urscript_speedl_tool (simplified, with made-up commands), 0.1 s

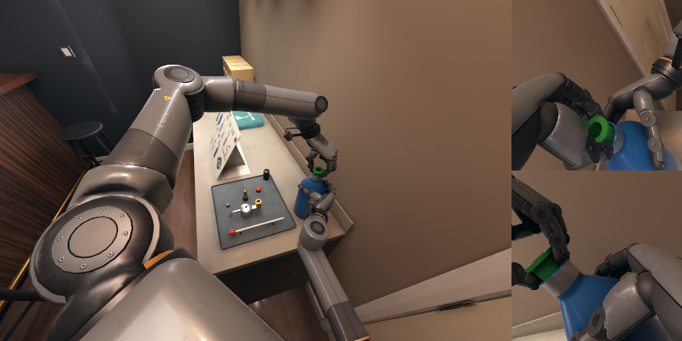R 234 513 443, -21 21 96, 98 -1 22, 83, tips 23 -11 123, 27 84 125, 6 93 124, -17 92 121. L 227 431 442, 4 100 -1, -83 4 56, 23, tips 17 -25 124, 25 -66 125, 6 -63 124, -14 -43 57. Base. Head 36 44. Camera 691, 0 70 72, 100 0 0

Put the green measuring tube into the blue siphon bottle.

right: speedl(in_tool([0.000, 0.000, 0.000, 0.00, 0.00, 0.00]), a=5)
right: rq_move(74)
right: set_thumb([0.000, 0.000, 0.000])
right: set_index([0.000, 0.000, 0.000])
right: set_middle([0.000, 0.000, 0.000])
right: set_ring([0.000, 0.000, 0.000])
left: speedl(in_tool([0.000, 0.001, 0.012, 0.00, 0.00, 0.00]), a=5)
left: rq_move(190)
left: set_thumb([0.000, 0.000, 0.000])
left: set_index([0.000, -0.010, 0.002])
left: set_middle([0.000, -0.010, 0.000])
left: set_ring([0.000, 0.000, 0.000])
set_base([0.000, 0.000, 0.00])
set_head([0.00, 0.00])
